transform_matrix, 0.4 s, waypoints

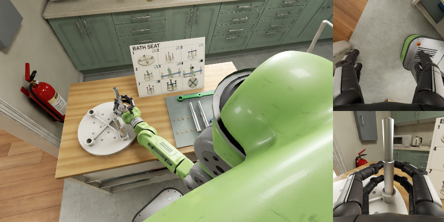R 621 -180 950, 100 -3 1, -3 -100 1, 19, tips 19 -17 146, 18 18 146, -18 17 146, -18 -17 145. L 174 460 736, 0 0 -100, 14 -99 0, 126, tips 18 74 147, 18 -74 147, -18 -74 147, -18 74 147. Base. Head -40 57. Camera 86 -45 1633, 41 -35 -84, -64 -76 0
right matrix: -0.010 -0.033 0.999 0.621 0.013 -0.999 -0.033 -0.180 1.000 0.012 0.010 0.950; gripper: 0.019; thumb: 0.019 -0.017 0.146; index: 0.018 0.018 0.146; middle: -0.018 0.017 0.146; ring: -0.018 -0.017 0.145
left matrix: 0.991 0.136 -0.003 0.174 0.136 -0.991 0.002 0.460 -0.002 -0.002 -1.000 0.736; gripper: 0.126; thumb: 0.018 0.074 0.147; index: 0.018 -0.074 0.147; middle: -0.018 -0.074 0.147; ring: -0.018 0.074 0.147
base: 0.000 0.000 0.000
head: -0.700 1.001

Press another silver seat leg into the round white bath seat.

right matrix: -0.012 -0.033 0.999 0.620 0.013 -0.999 -0.033 -0.180 1.000 0.012 0.012 0.950; gripper: 0.028; thumb: 0.019 -0.023 0.146; index: 0.018 0.024 0.146; middle: -0.018 0.024 0.146; ring: -0.018 -0.024 0.146
left matrix: 0.991 0.136 -0.002 0.174 0.136 -0.991 0.002 0.461 -0.001 -0.003 -1.000 0.735
